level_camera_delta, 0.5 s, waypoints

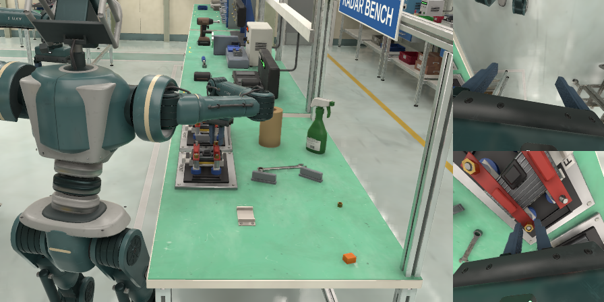R -15 674 1684, 0 100 0, -91 0 42, 23. L -565 457 1639, 0 100 0, -97 0 22, 110. Base. Camera 1619, 1 39 92, 100 -3 0

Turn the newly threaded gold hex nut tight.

R500499500500487500477 L500500500 B500500500
